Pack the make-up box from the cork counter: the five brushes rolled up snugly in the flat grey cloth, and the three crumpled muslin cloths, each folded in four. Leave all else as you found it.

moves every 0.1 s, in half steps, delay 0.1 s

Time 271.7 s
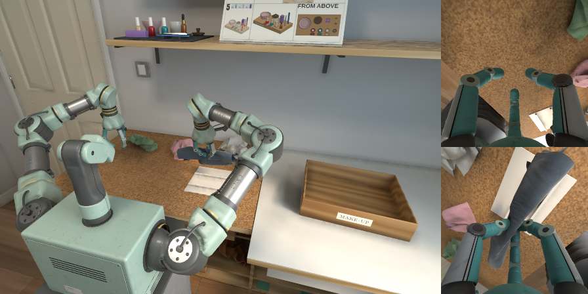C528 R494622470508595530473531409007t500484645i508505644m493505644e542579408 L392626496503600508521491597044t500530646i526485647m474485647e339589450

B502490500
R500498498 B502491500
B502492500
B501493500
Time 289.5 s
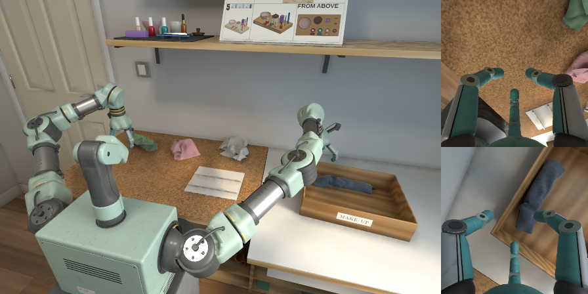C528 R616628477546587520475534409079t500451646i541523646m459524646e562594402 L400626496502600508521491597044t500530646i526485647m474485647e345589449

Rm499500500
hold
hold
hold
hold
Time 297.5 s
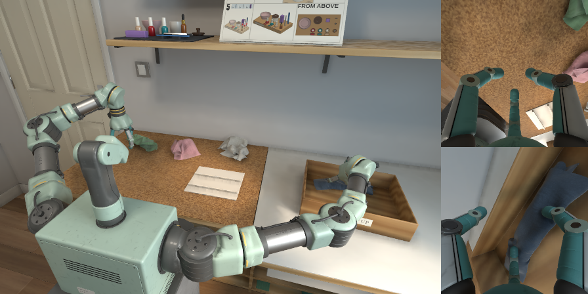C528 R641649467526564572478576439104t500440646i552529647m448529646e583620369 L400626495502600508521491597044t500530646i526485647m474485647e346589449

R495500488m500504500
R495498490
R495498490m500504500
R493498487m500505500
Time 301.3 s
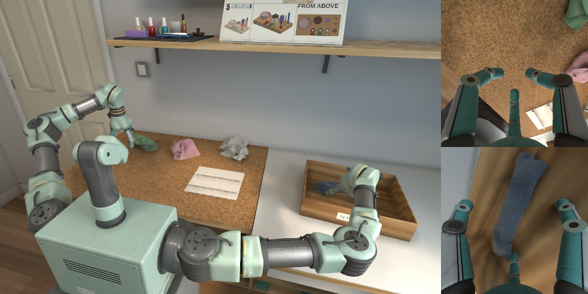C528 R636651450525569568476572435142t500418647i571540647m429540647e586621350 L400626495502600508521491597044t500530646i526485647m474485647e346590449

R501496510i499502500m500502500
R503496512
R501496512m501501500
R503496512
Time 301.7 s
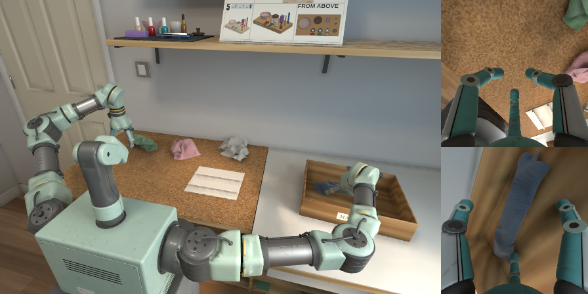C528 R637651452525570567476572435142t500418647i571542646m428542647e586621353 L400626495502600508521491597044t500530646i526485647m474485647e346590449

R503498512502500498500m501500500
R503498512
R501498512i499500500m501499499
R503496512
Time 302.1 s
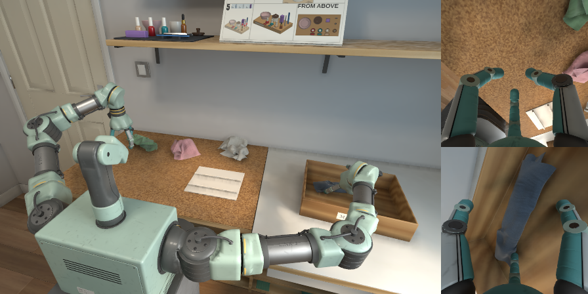C528 R637651454525569568476572435142t500418647i571542646m428542647e585621354 L400626495502600508521491597044t500530646i526485647m474485647e346590449

R503496512
R503496512502500498500
R503496512m500500501
R501496512i499500501
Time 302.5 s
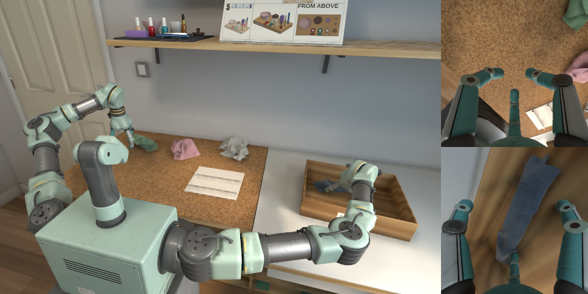C528 R638651456525569568477573435142t500418647i571542646m429541646e585621357 L400626496502600508521491597044t500530646i526485647m474485647e346590449

R503496512502500500500m500500501
R503496512i500499500
R503496512502500500500
R503496512
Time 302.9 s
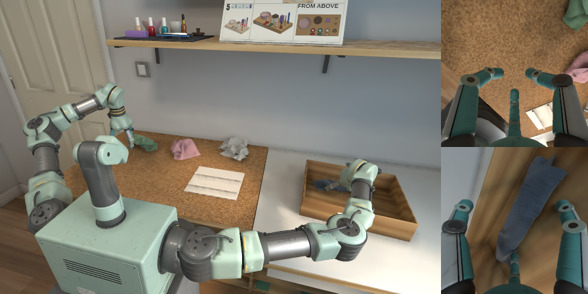C528 R639651458525568569476573436142t500418647i570541647m428541647e585621360 L400626495502600508521491597044t500530646i526485647m474485647e346590449

R503496512502500498500i501500500
R503496512m501499500
R501496512502500498500
R501496512
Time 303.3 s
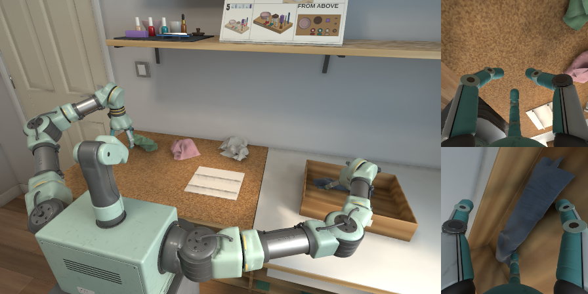C528 R640651461525567569477574437142t500418647i571541647m429541647e585621363 L400626495502600508521491597044t500530646i526485647m474485647e346590449

R503496512
R503496510
R503496512502500500500
R501496512
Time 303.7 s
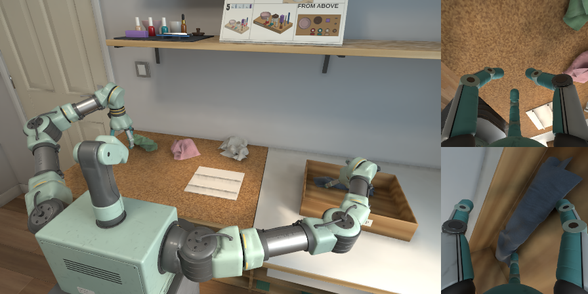C528 R641651463526567569477574437142t500418647i571541647m429541646e584621365 L400626495502600508521491597044t500530646i526485647m474485647e346590449

R501496512
R501496512502500498500i499500500
R503496512
R503496512
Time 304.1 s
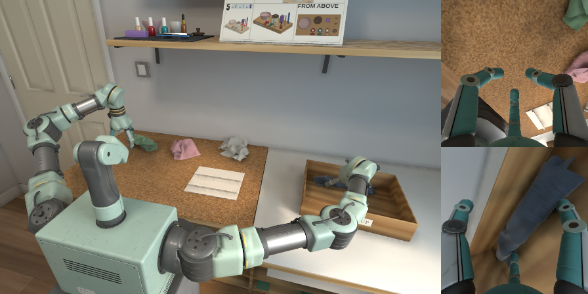C528 R641651466526567570477575437142t500418647i571541647m429541646e584621368 L400626495502600508521491597044t500530646i526485647m474485647e346590449

R503496512
R501496512
R501496512
R501496510
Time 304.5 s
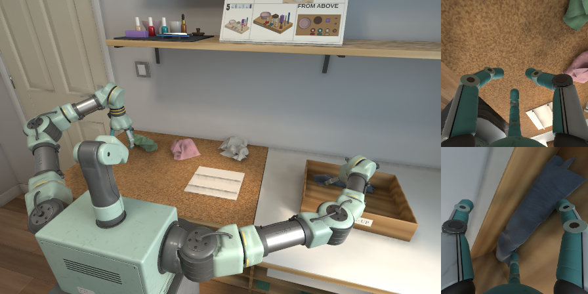C528 R643651468526566570477575438142t500418647i571541647m429541646e583621373 L400626495502600508521491597044t500530646i526485647m474485647e346590449

R501496508
R500496506
R498496502502500500500
hold
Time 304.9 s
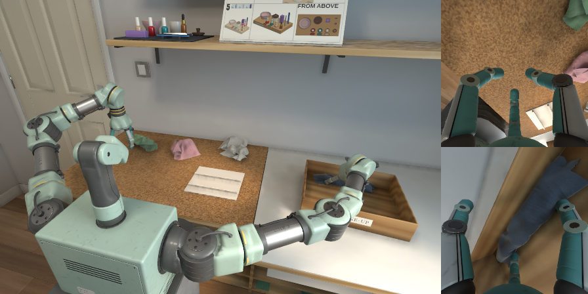C528 R643651470526566570477575438142t500418647i571541647m429541646e582620375 L400626495502600508521491597044t500530646i526485647m474485647e346590449

hold
hold
hold
hold
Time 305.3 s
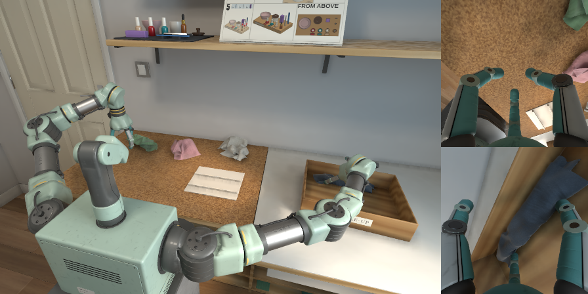C528 R643650470526566571477575438142t500418647i571541647m429541646e582621375 L400626495502600508521491597044t500530646i526485647m474485647e346589449

R500498500
hold
hold
Ri500501500
hold
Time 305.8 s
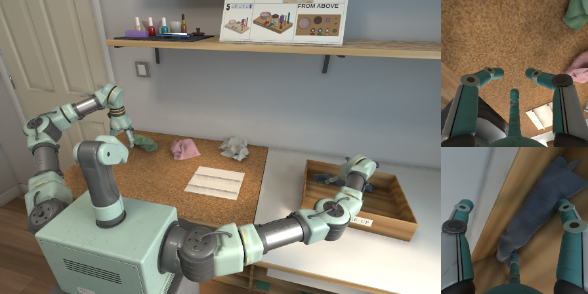C528 R643651470526566571477575438142t500418647i571541647m429541646e582620375 L400626495502600508521491597044t500530646i526485647m474485647e346590449

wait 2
R498498502
R500498504m500501500
R500496506502500498500
R500496506
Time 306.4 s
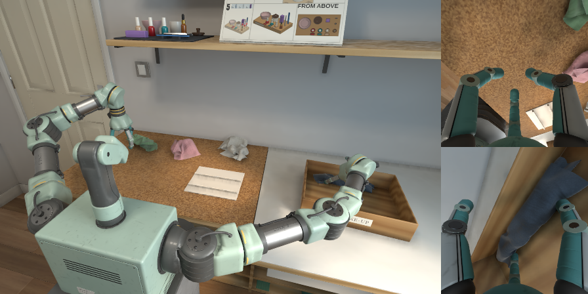C528 R643650470526566571477575438142t500418647i571541647m429541646e582620376 L400626495502600508521491597044t500530646i526485647m474485647e346590449

R500498506
R500498506m501499501
R500498506502500500500
R501498508
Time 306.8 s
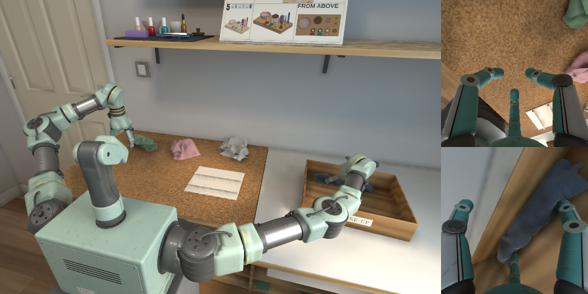C528 R644650471526565571478576439142t500418647i571542646m428542646e581620377 L400626495502600508521491597044t500530646i526485647m474485647e346590449

R501498508i499499500m502499501
R500498506502500498500
Rm502498501
hold
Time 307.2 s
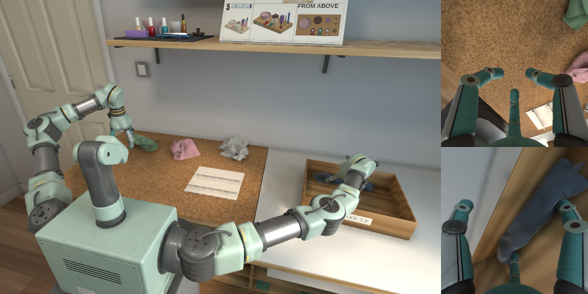C528 R644650472526565572478576439142t500418647i571541646m428541646e581620379 L400626495502600508521491597044t500530646i526485647m474485647e346590449

Rm502499501
Ri499500501
hold
R498496496m502500501
R497496490500502500500
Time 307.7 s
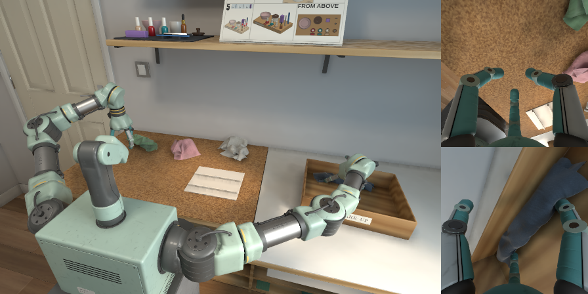C528 R644650473526565572478576439142t500418647i571541647m429540647e581621379 L400626495502600508521491597044t500530646i526485647m474485647e346590449

R493496483498502502500
R492494479
R490492477496500502500i500501500m501501500
R488490477m499501499
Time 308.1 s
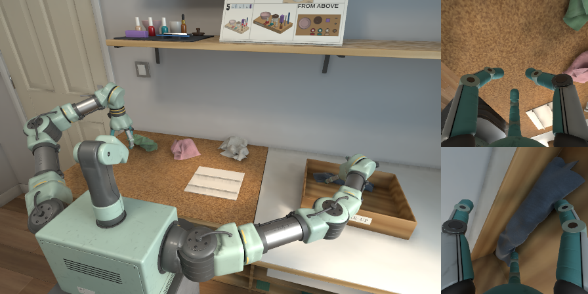C528 R644650470526566571477576439142t500418647i570541647m430540648e582620376 L400626495502600508521491597044t500530646i526485647m474485647e346590449

R488488475496500502500t500508500i494496500m505497499
R486484473494500502500t500512500i490494500m509494499
R486476473490500503500t500511499m509495499
R484468471490500503500t500502500i501500500m500499500
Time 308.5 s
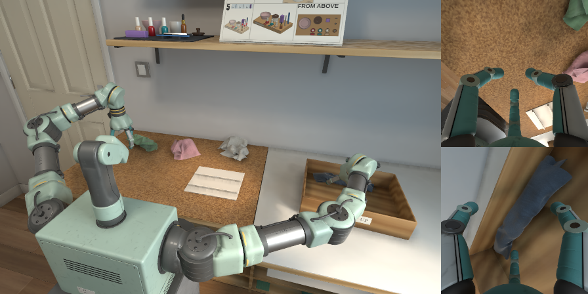C528 R642649466526568569476573436128t500428647i562536648m438536647e583620371 L400626495502600508521491597044t500530646i526485647m474485647e346589449

R482462471490500503500t500502501i496497501m505497501
R482458471490500503500t500499500i498498499m502499500
R482458475488500505500t500502500i498499499
R481458481488500505500i502501499m498501499
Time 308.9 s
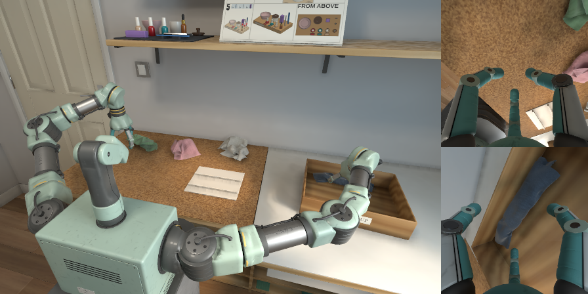C528 R639643461524573564475569432121t500430647i559534647m442534647e583616368 L400626495502600508521491597044t500530646i526485647m474485647e346590449

R479460490488500501500t500504501i496498501m505497501
R474464502484502497500t500501500i498499500m501499500
R463466513481504493500t500509499i491495499m508495499
R452466521477506490500t500510499i492495499m508495499
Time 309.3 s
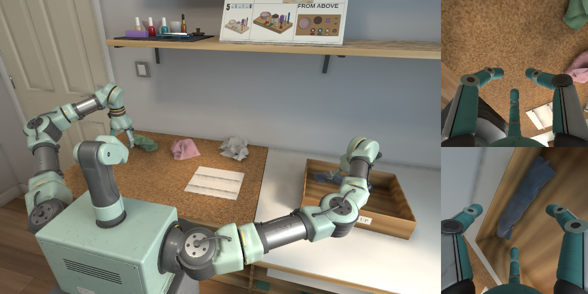C528 R635637460525579556474561425114t500434647i556532647m445532647e582610371 L400626495502600508521491597044t500530646i526485647m474485647e346590449

R444464524477506488500t500509499i491495499m509495499
R438466529477506488500t500506500i489494500m510494500e477456544
R438468529477506488500t500505500i495497500m505497500
R440472530477508488500t500506500i495497500m505497500
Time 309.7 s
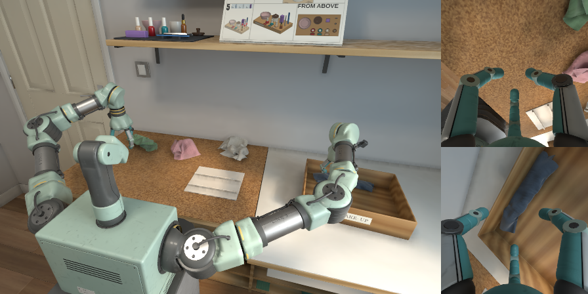C528 R626632465532584544475552418089t500445647i545526646m456525646e579603377 L400626495502600508521491597044t500530646i526485647m474485647e346589449

R448476524477506488500t500507500
R458482519479506488500t500499500i494497500m506497500
R473486512481506489500t500501500i498499500m501500500
R486490505488504493500t500503500i497498500m503498500
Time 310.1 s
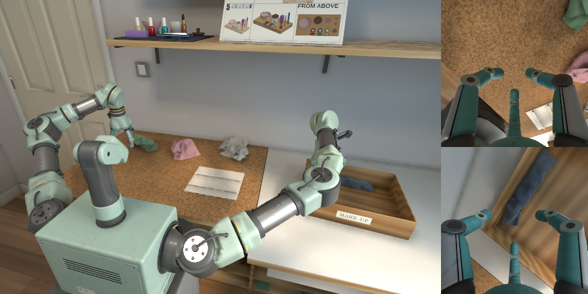C528 R619629468539586533475544414081t500448647i541524646m459523646e575598383 L400626496502600508521491597044t500530646i526485647m474485647e346589449

R494494502t500509499i493496499m507496499
Rt500501500i501500500m499500500
Rt500499500i503502500m497502500
hold
